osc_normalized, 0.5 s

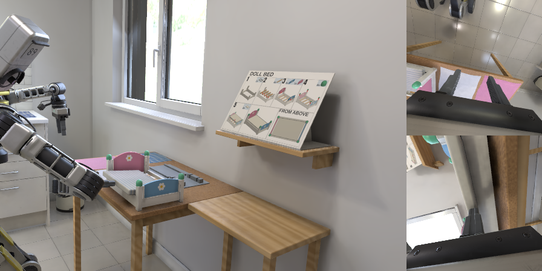R 455 -52 73, 99 0 -10, -10 0 -99, 0. L 348 320 242, 9 0 -100, -1 100 0, 60. Base. Camera -65 -1362 547, 60 78 -18, 80 -60 6

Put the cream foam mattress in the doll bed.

[0.114, 0.003, -0.002, 0.000, 0.000, 0.000, 1.00, 0.000, 0.000, 0.000, 0.000, 0.000, 0.000, -0.10, 0.000, 0.000, 0.000]
